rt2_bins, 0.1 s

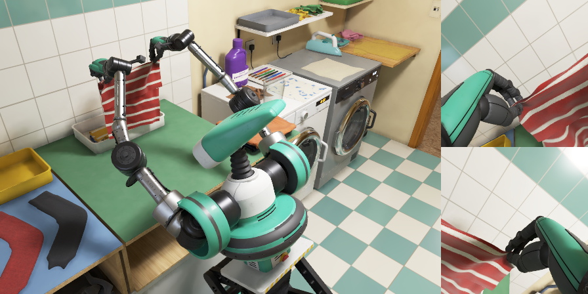R 771 -150 1248, 49 4 -87, 87 -2 49, 0, tips 14 38 124, 23 49 125, 6 50 124, -10 43 56, -22 42 51. L 771 86 1222, 50 -6 -87, -87 1 -50, 0, tips 17 -40 123, 24 -55 125, 6 -55 124, -11 -43 56, -22 -42 51. Base. Camera -486 697 1791, 59 -59 -55, -70 -71 0

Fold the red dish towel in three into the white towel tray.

0 128 128 128 128 128 128 255 128 128 128 128 128 128 128 128 128 128 128 128 128 128 128 128 128 128 128 128 128 255 128 128 128 128 128 128 128 128 128 128 128 128 128 128 128 137 124 128
